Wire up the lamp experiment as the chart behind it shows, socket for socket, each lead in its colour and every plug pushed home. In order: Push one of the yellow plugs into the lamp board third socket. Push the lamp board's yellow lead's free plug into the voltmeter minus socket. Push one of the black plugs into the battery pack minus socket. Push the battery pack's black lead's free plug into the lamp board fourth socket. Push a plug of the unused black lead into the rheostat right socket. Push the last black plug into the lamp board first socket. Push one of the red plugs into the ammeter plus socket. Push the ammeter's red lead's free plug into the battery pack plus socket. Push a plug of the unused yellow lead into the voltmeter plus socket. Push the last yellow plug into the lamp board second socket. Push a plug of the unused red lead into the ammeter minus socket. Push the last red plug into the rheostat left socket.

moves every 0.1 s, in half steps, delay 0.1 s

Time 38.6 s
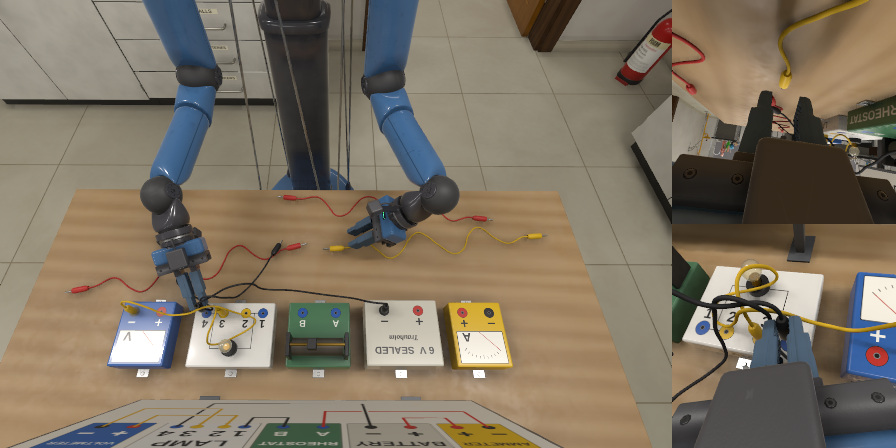C561 R435675298528554420406500466011e424637424 L513682340432573496506500400023e531637419

hold
hold
hold
hold
R500502500
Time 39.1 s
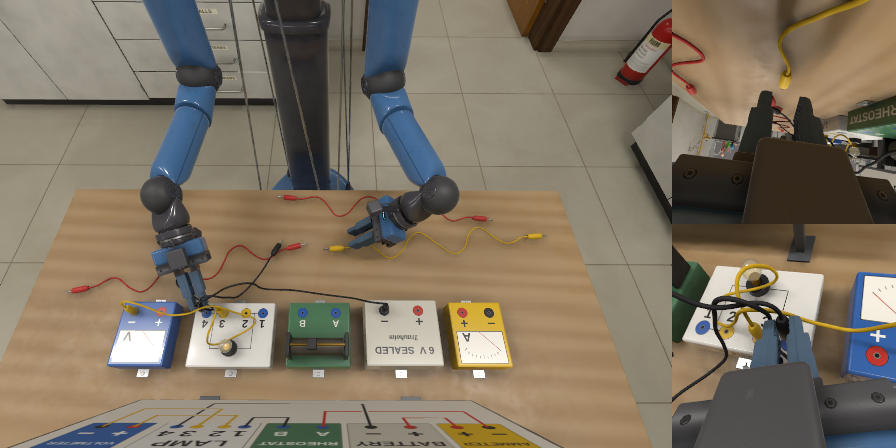C561 R435675298528554421406500466011e424637424 L513682340432573496506500400023e531637419

R500508500
R500510500
R500510500
R500510500
R500512500
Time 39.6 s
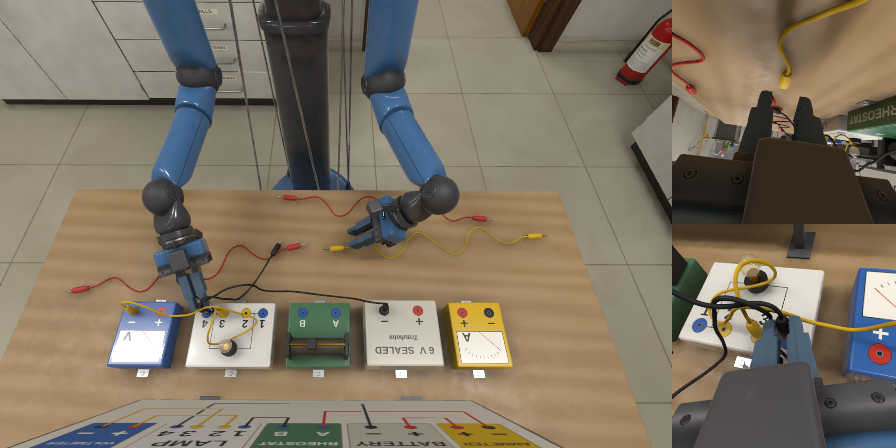C561 R435677298528554421406500466011e424637424 L513682340432573496506500400023e531637419

R501512502500500500500
R501512502
R501516502
R501518502
R501518502
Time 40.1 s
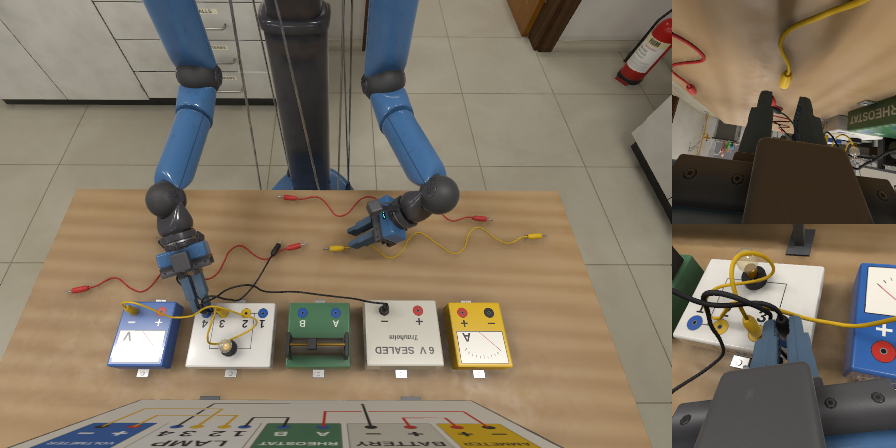C561 R435680298528552420406500466011e424637424 L513682340432573496506500400023e531637419

R499520503
R499524503
R499528503
R499530503
R499528503
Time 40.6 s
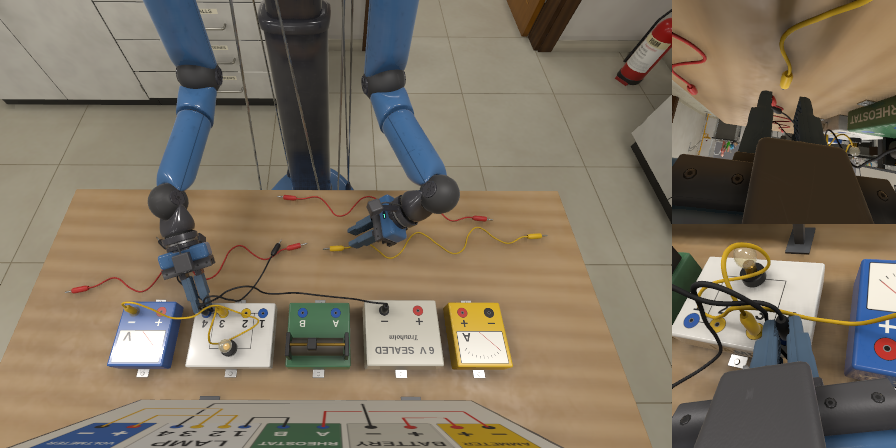C561 R435681298529551419406500467011e424637424 L513682340432573496506500400023e531637419

R499532503
R499538503
R499542503
R500544504
R498504494502500499500
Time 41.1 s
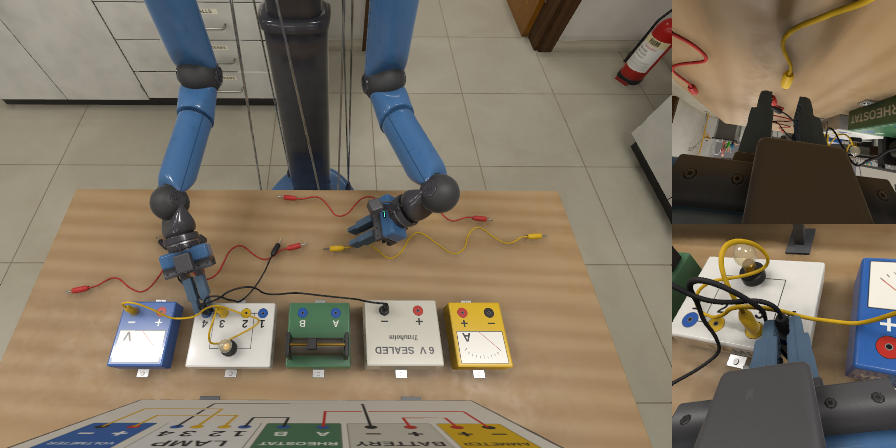C561 R435682298529549418406500467011e424637424 L514682341432573496506500400023e531637419

hold
hold
hold
L500500500
hold
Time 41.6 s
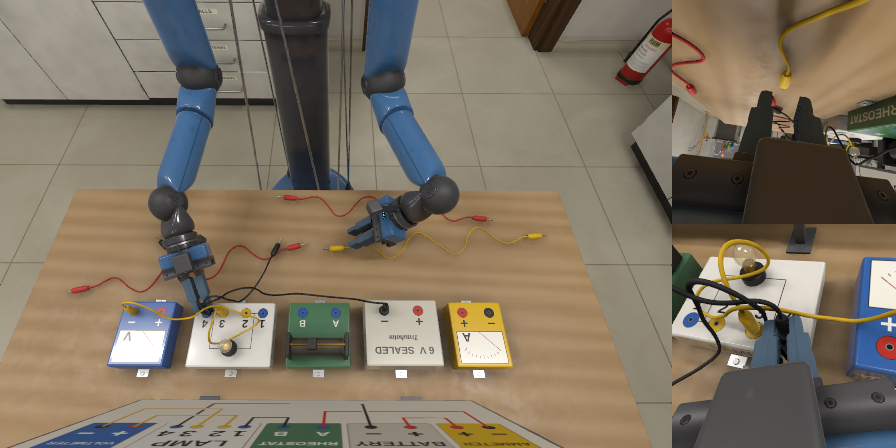C561 R435682298530549418406501466011e424637424 L513682340432573496506500400023e531637419

R498504496499500503512 L497498497500504500500
L487482499497520497500
R497504499 L476466499493538494500
R496504502 L464458498491552493500
R496500510 L452458494487560495500
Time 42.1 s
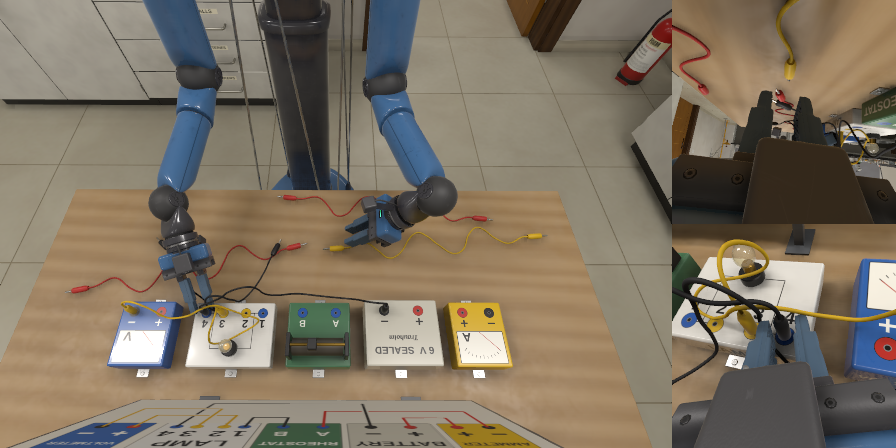C561 R435682298529549418406500466023e424637424 L511678340434575504491497400023e532637416

R490490533 L439462489478560494500
R482476554505500502500 L428468485469558494500
R474460572515498511500 L424476485466558493500
R471452584529496522500 L422486485469560494500
R468456579543496534500 L426496484473560492500
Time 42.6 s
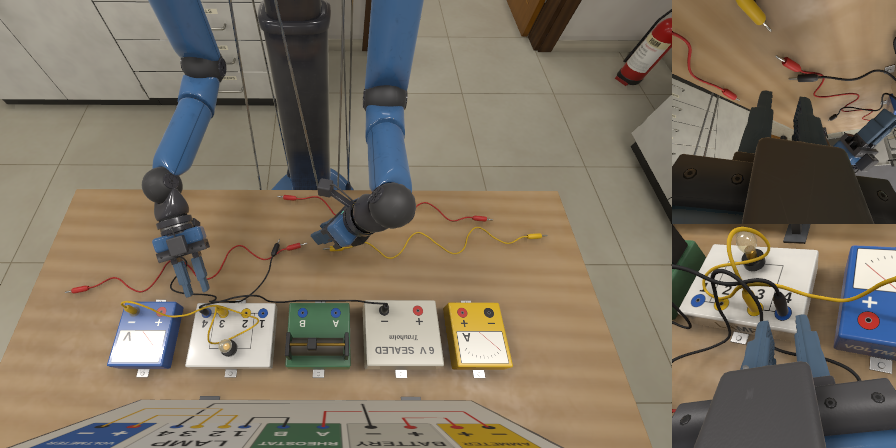C561 R431677309528555421406498465023e426636434 L493669336448583520438480424023e530636403

R467464566552496541500 L431504482474562489500
R466470554557498541500 L438514481477562488500
R462478544557498541500 L444520485480562484500
R463486535557496543500 L451524488486564482500
R466492528557496541500 L459528489492562482500
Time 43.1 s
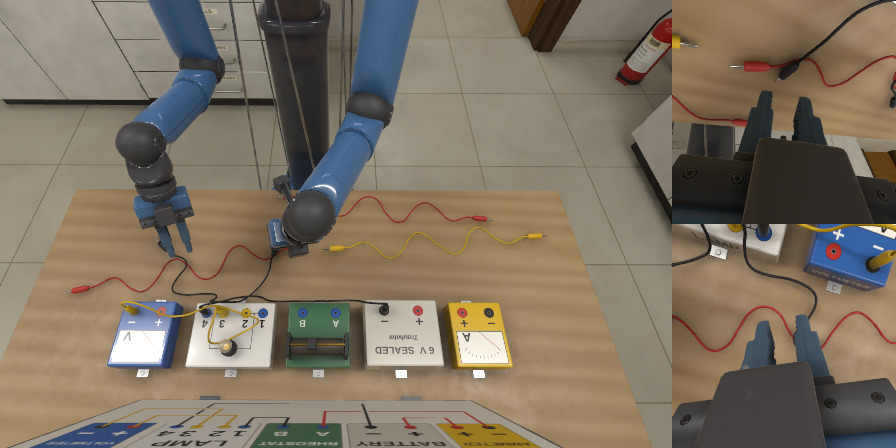C561 R421668327503590456411482458023e424636429 L475671332472593525405477479023e520632390

R470500521551496539500 L466536493502556480500
R475508517545496533500 L474538496510544478500
R478518514534496524500 L484530498518526481500
R482522510522498515500 L492520501522512484500
R492514506509500507500
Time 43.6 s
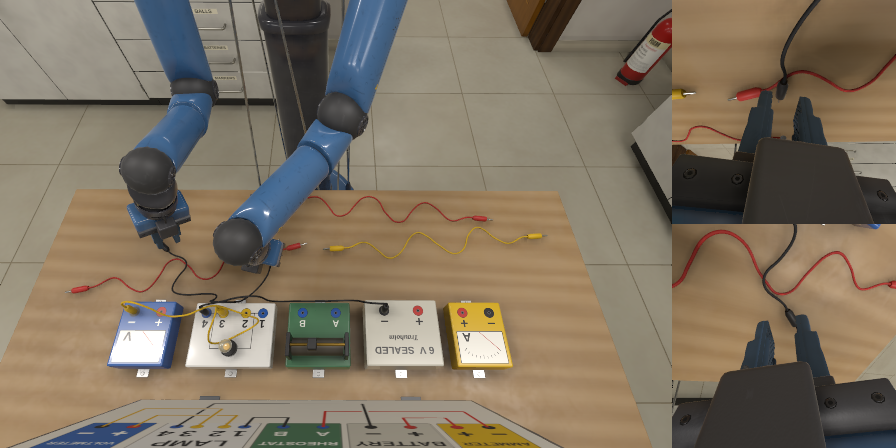C561 R413669332472596497420475445023e424636410 L466680330504593536403495524023e506623377

hold
R501498502 L502500504500498500500
hold
hold
L504510514502496499500
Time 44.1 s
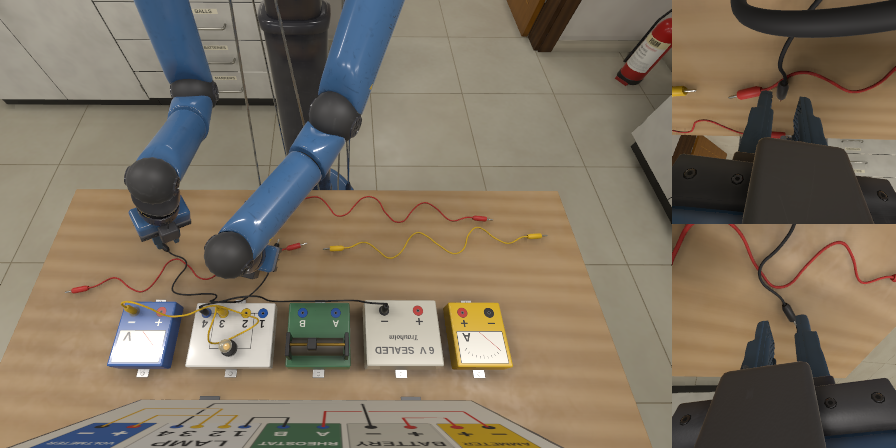C561 R412671333469595501421475444023e425636409 L466682330508591541403497525023e504620373

L506522530506490498500
L508532534510492493500
L507536527512496493500
L506534519508498494500
L502526510
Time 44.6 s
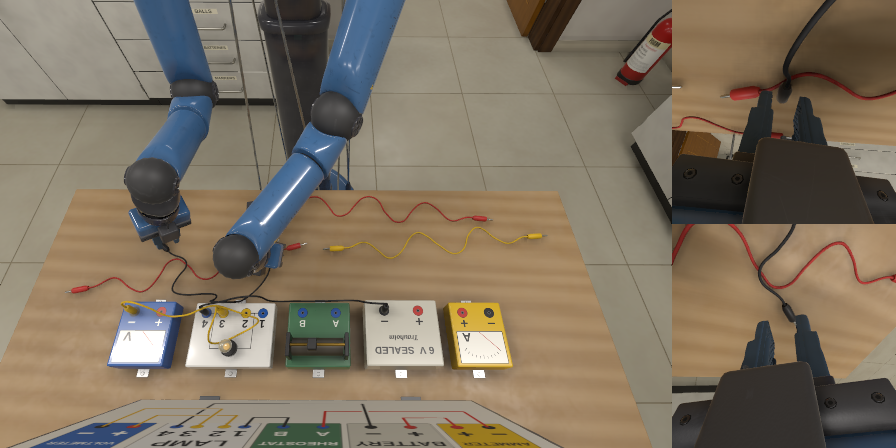C561 R412671333469595501421475444023e425636409 L467688337509587548402499520023e504621375

L500514504
L501504502
hold
L500500500500500500477
L500500500
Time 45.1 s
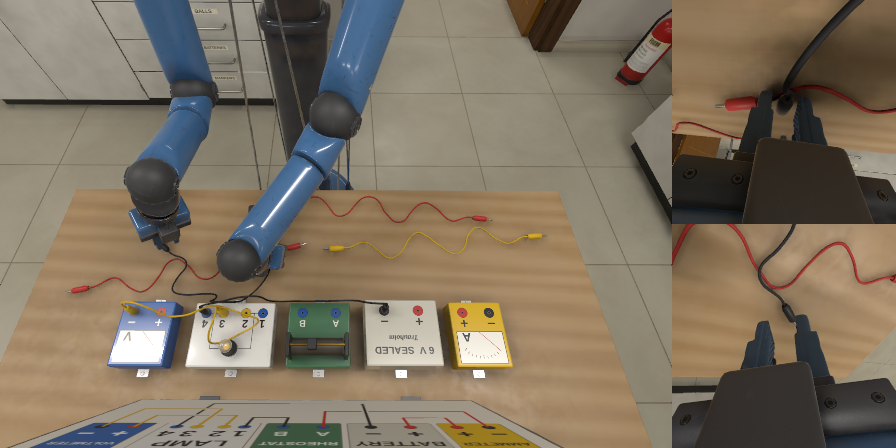C561 R412671333469595501421475444023e425636409 L468692338510587549402500519023e504621374

hold
hold
hold
hold
hold
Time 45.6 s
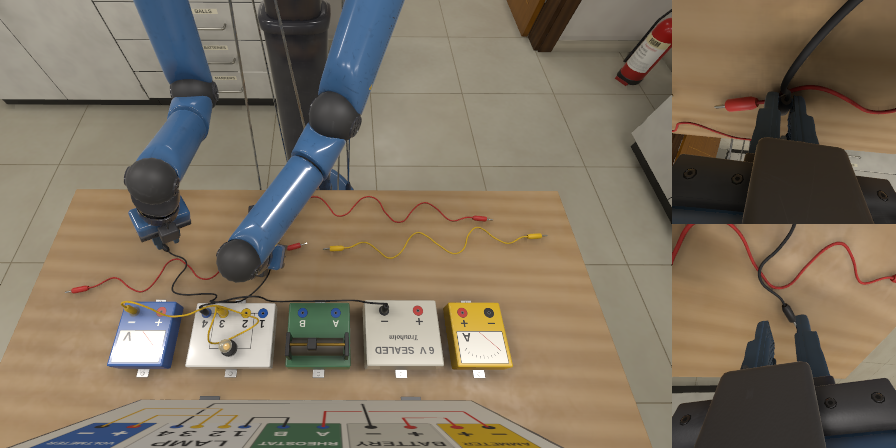C561 R412671333469595501421475444023e425636409 L468692338510586549402500519012e504620374

hold
R491502499509488507500 L499478498493500505500
R484506498519476514500 L500456496486498508500
R482514499524474516500 L503450492473494509500
R481524502526474515500 L507448491463494511500
R481528502527478512500 L515442485456494510500
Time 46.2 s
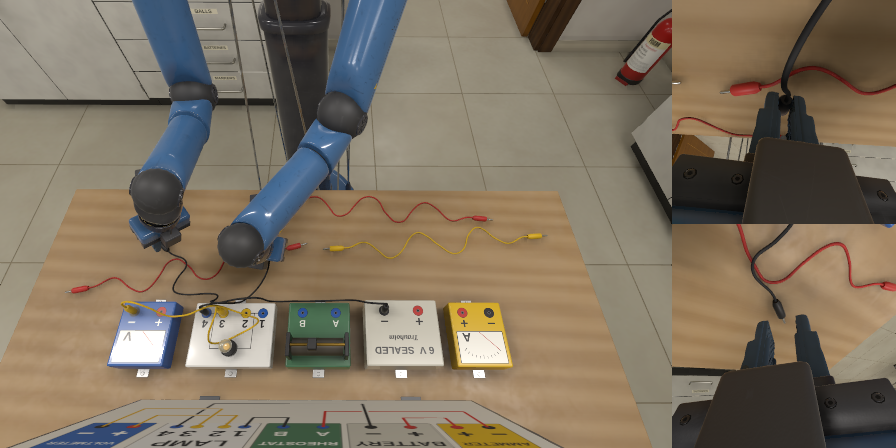C561 R409673333461592507432477431023e425636406 L468684337505592539402498517012e508626381

R484530503525486509500 L531430471445492499500
R488526503520492507500 L541430459439492494500
R494514501 L542446450435492500500
L538466442434490504500
R501498502500500500500 L535478435433490507500
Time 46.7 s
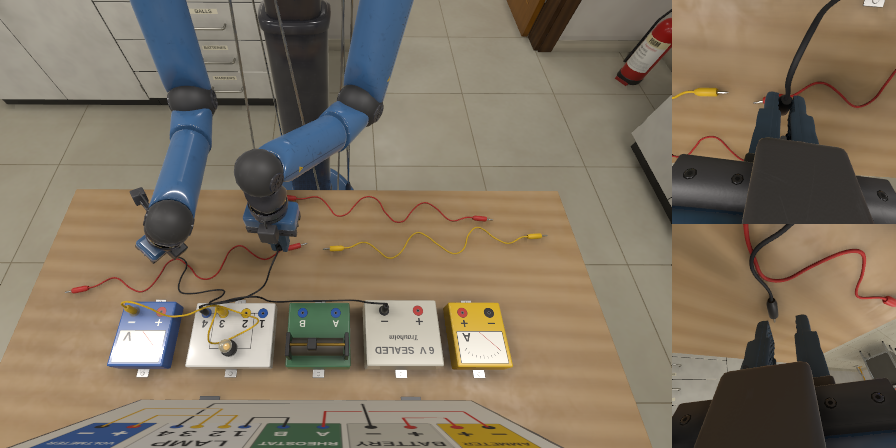C561 R405680333452586520443487419023e426635401 L476668328502599487401503511012e518634398

L533488429431492508500
L530498422431492506500
L525510422440494506500
L518524429458496505500
L510532441477498501500
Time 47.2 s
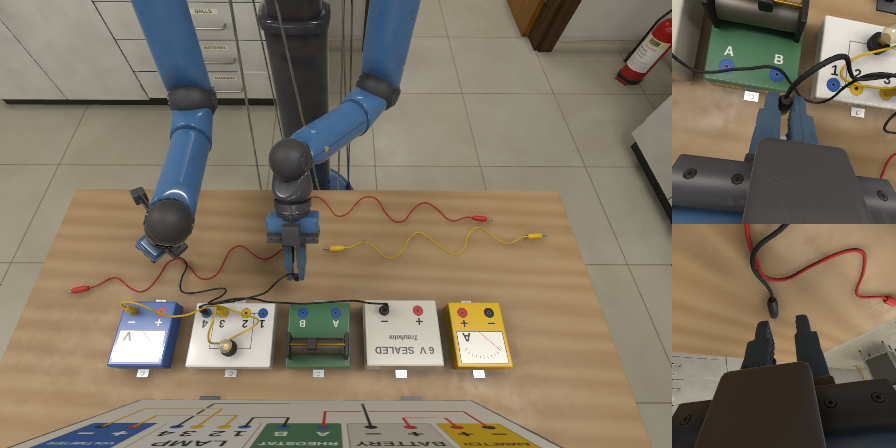C561 R405679333452586520443487419023e426635401 L485666308500574433400501501012e528637413

L504532459489500500500
L502526473
L502518484
L501512491
L500506496
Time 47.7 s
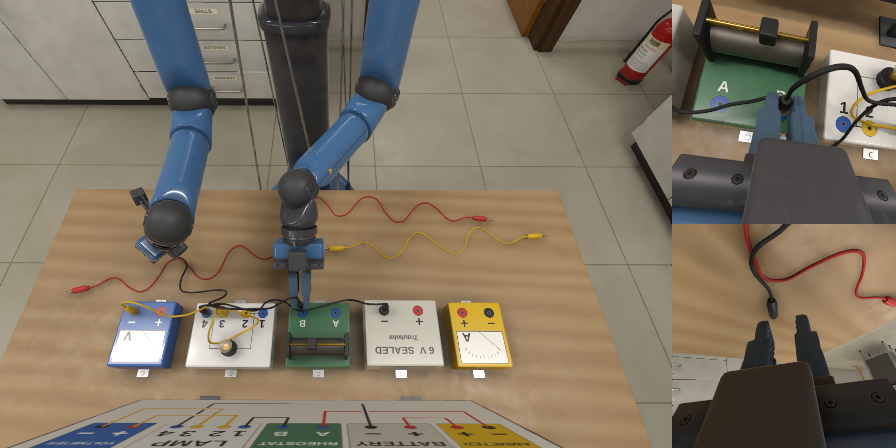C561 R405679333452586520443487419023e426635401 L486673298500567426400500500012e527636411

hold
hold
hold
L501502502
L499508503
L499512503
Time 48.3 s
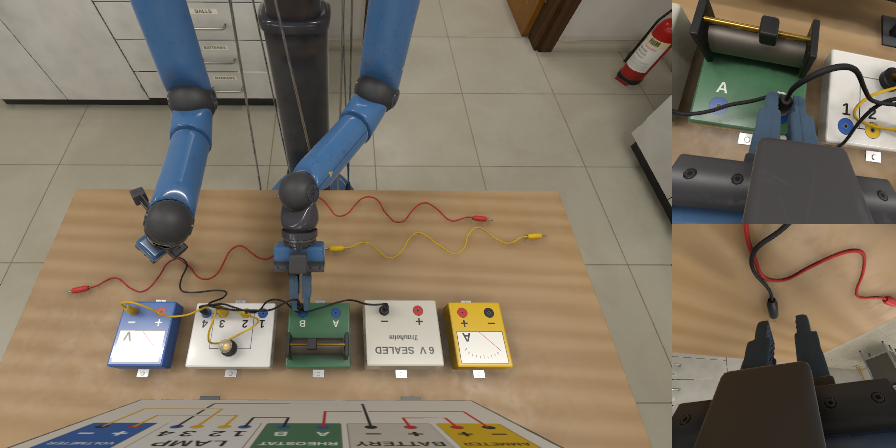C561 R405679333452586520443487419023e426635401 L487675298500567426400500500012e527636410

L500510500
L500510500
L500510500
L501512502
L499512503
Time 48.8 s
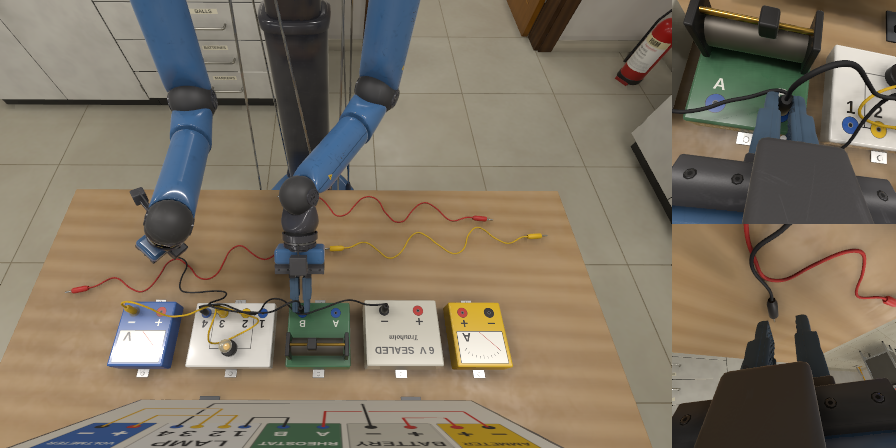C561 R405679333452586520443487419023e426635401 L486678297500566425400500500012e527636410

L499516503
L501520502
L501518502503500501500
L500520504
L500524504
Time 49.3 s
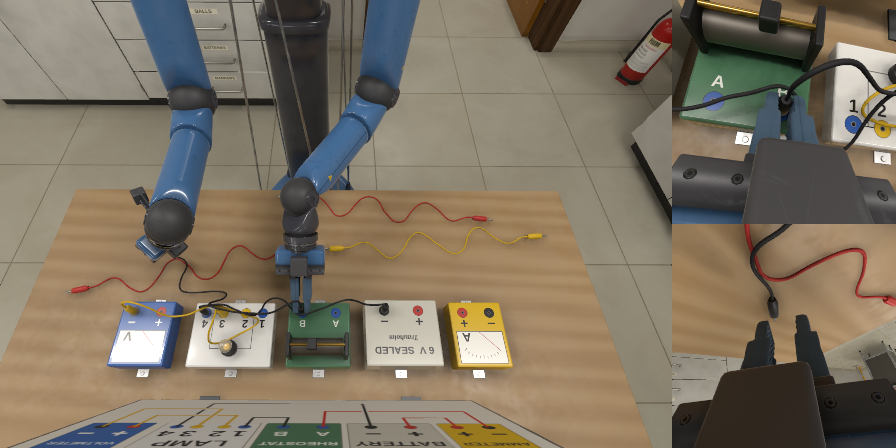C561 R405679334452586520443487419023e426635401 L486679298500565424400500500012e527636410

L500528504
L500532504
L500534504
L500532504
L500538504
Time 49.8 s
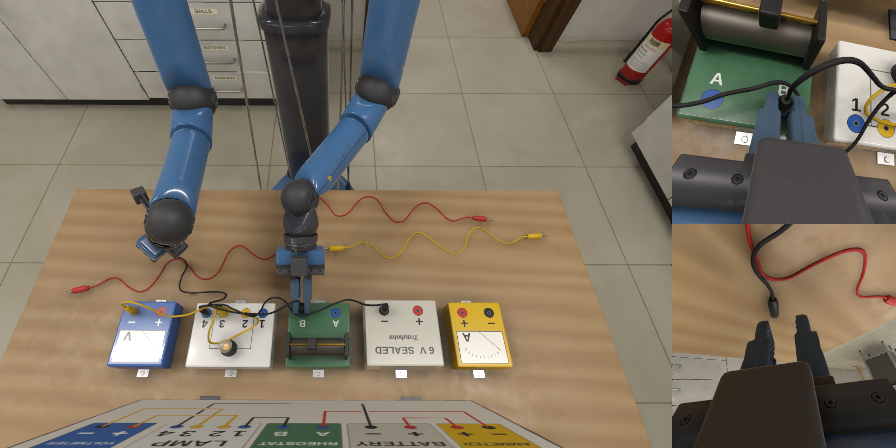C561 R405679334452586519443487419023e426635401 L486681298500564423400500500012e527636411

L498502496500500500500
hold
hold
hold
hold
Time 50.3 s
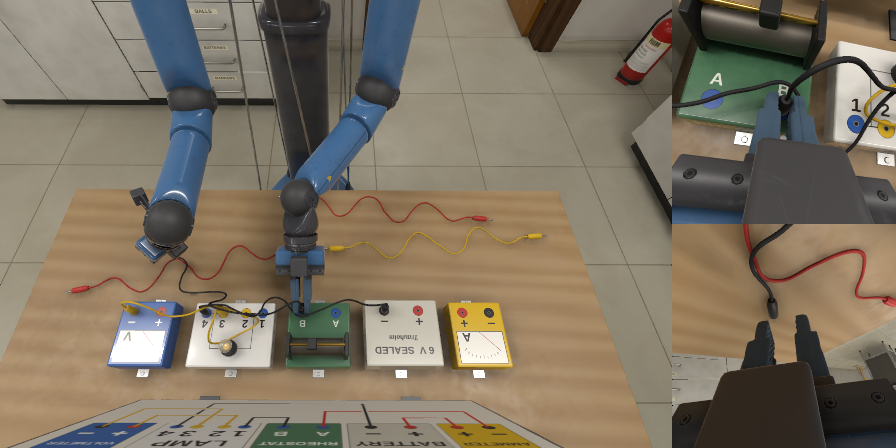C561 R405679333452586520443487419023e426635401 L486681298500564423400500500012e528637411

hold
R486518513506508499500 L499502498500500500511
R472536527513516499500 L498502501
R471546530517518499500 L499502503
R478550525521516498500 L499498507
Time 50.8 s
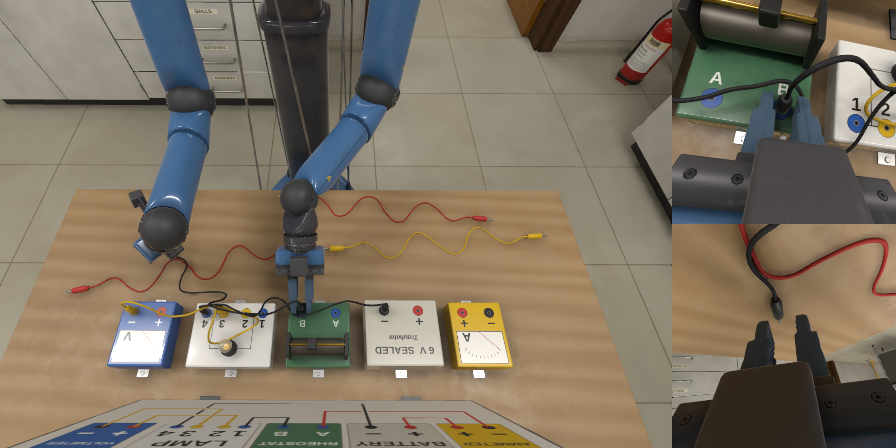C561 R401685337454584529437492423023e425635401 L486681298501564423400501500023e527636411

R488542518516512497500 L504492524
R494526511508506499477 L510484544
R498512505503502501500 L524472561
L536462569
L541462561
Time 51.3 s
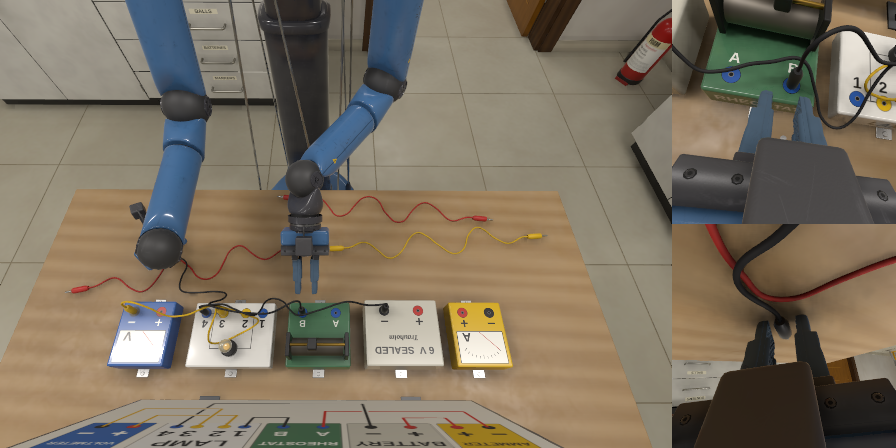C561 R399692340457581541431500428023e424634396 L490676309500564423400500500023e532637419

L540466544
L534472529
L523480518
L512490508
hold
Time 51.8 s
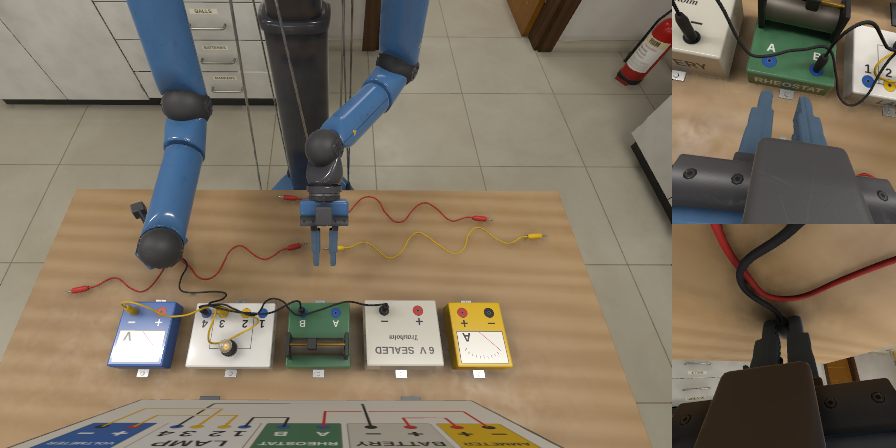C561 R399692341457581541431500428011e424634396 L499668319500563423400500500023e540635432

hold
hold
hold
R503476497488496498500 L500496504509512490500
R512450493475494498500 L501492508519522479500
R533434490460500489500 L504492514525530472500
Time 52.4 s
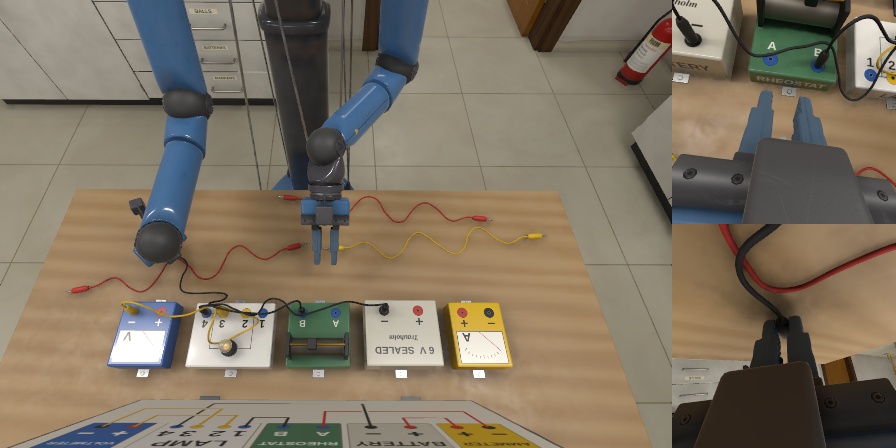C561 R400689340458584535432496427011e424634398 L499668319499567426400506506023e540635432

R555430485452510479500 L506492519529536466500
R578434480451520471500 L508492523532540462500
R597442472454526463500 L510496524534540462500
R606454463456526462500 L511498521534540462500
R609464456453524466500 L512500523533542460500
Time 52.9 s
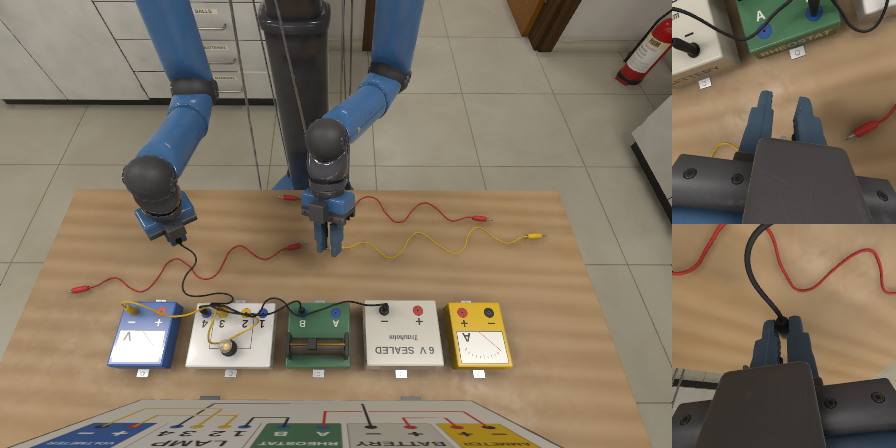C561 R419671335483598499419485443011e424636411 L501666325502586449416529545023e535636425

R610474447447522468500 L515502524533542460500
R606480442443522468500 L515502524534540462500
R600486438440522467500 L515504524534540462500
R595494431440520467500 L514506522531540461500
R583502425441520469500 L512508519530538463500
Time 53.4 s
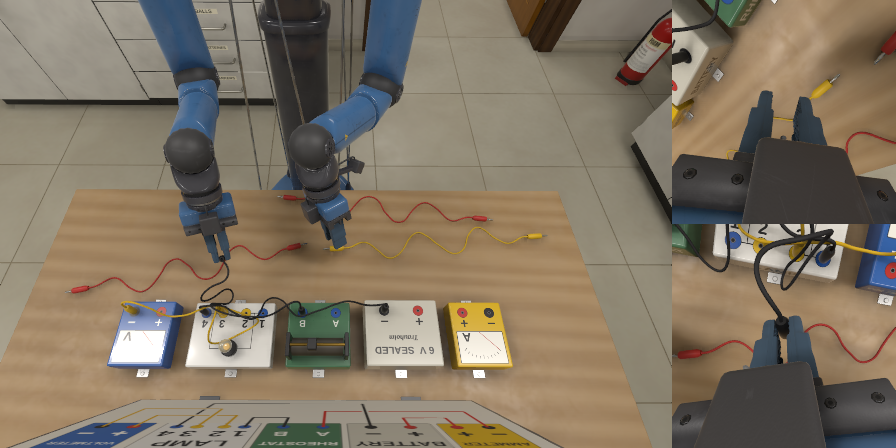C561 R448666319506587451406489469011e423637421 L505667332521594474454533582023e530637414

R572512424444520472500 L511510515528534469500
R558524432460512478500 L509512511520526476500
R543530443477504488500 L507514510513516484500
R525530457490502496500 L505510507507508491500
R513526470
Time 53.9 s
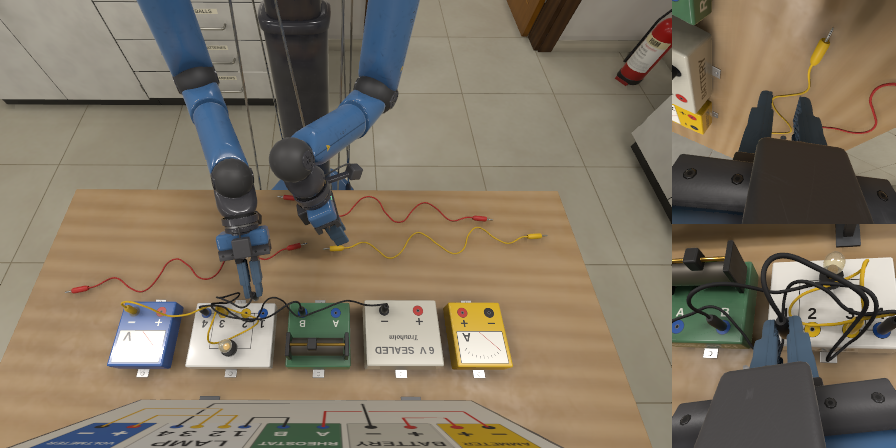C561 R464671301513562423402500483011e423637421 L507670336538591485483523596023e526636410

R507520482
R502516490
R500508496
hold
hold
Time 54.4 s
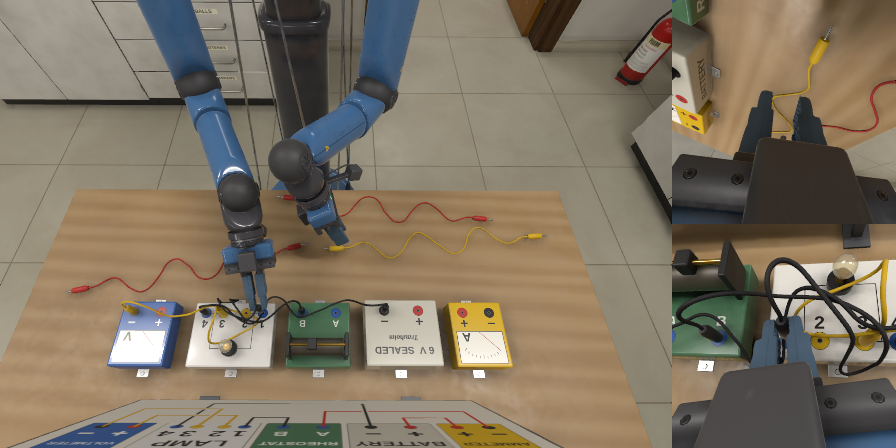C561 R465676298513562422401500483011e425637417 L507670336538591485483523596023e526636410

hold
R504504500
R508508499
R514506498
R522504500
R526502500
